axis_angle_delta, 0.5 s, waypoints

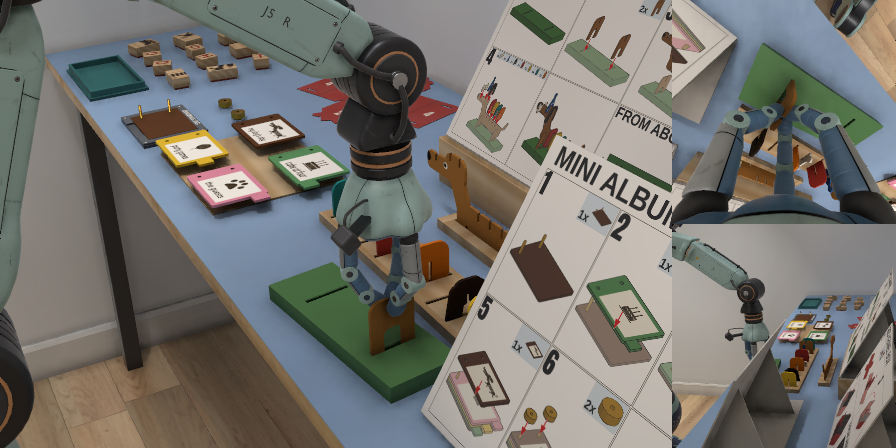R 389 -58 877, 1 -2 -100, -2 100 -2, 0, tips 0 -9 146, 5 5 146, -6 5 145. Base. Camera -113 -779 1429, 46 75 -46, 84 -55 -5

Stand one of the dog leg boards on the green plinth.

position: 0.0 0.0 -1.0; gripper: 2.1; thumb: 0.0 2.3 -1.5; index: -2.2 -1.6 -1.9; middle: 2.4 -1.5 -2.0
